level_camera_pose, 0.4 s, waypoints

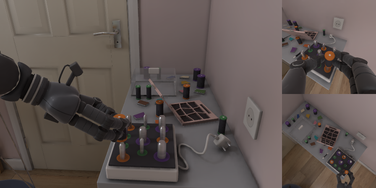R -66 282 463, 77 57 27, 33 0 -94, 22, tips 0 -22 176, 15 22 178, -15 22 178. Base. Camera 441, -1 41 91, 100 3 0
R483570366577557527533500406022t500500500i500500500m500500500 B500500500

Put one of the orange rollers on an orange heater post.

R484573367576560527533501406007t500509497i500493498m500493498
